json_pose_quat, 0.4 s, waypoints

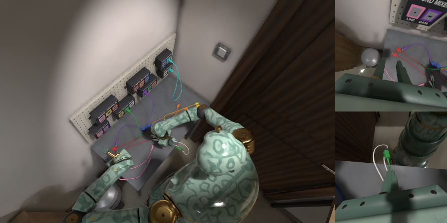R 318 -93 818, -44 -25 -86, -49 87 0, 0. L 424 256 992, 49 8 -87, 17 -99 1, 30. Base. Camera 103 288 2103, 29 -36 -89, -62 -77 11
{"right": {"position": [0.318, -0.093, 0.818], "rotation": [0.252, 0.245, -0.934, 0.066], "gripper": 0.000}, "left": {"position": [0.424, 0.256, 0.992], "rotation": [0.019, -0.963, -0.083, -0.255], "gripper": 0.030}, "base": [0.000, 0.000, 0.000]}

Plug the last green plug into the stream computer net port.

{"right": {"position": [0.339, -0.066, 0.815], "rotation": [0.246, 0.311, -0.914, 0.080]}, "left": {"position": [0.426, 0.257, 0.991], "rotation": [0.019, -0.963, -0.083, -0.254]}, "base": [0.000, 0.000, 0.001]}
